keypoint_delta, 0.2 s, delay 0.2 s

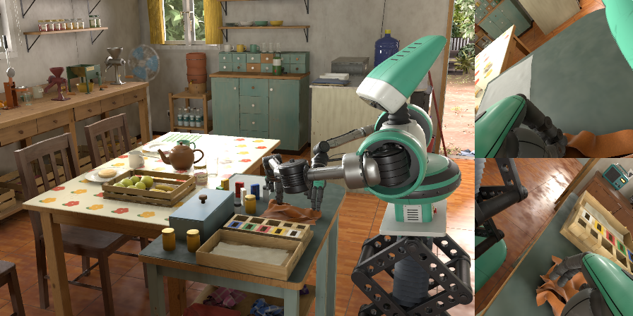R 302 749 1813, -1 100 1, -34 1 -94, 65, tips 15 7 125, 23 88 126, 6 86 125, -10 40 66, -21 39 60. L 151 757 1883, 1 100 0, -16 0 -99, 0, tips 15 -40 124, 24 -47 125, 6 -49 126, -10 -43 56, -22 -42 51. Base. Camera 1594, -1 29 96, 100 2 0

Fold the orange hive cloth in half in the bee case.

R500500499497500493502500507t500503500i500495500m500497500r500500500l500500500 L500500500t505464480i494516492m497519488r500501500l500500500 B500500500
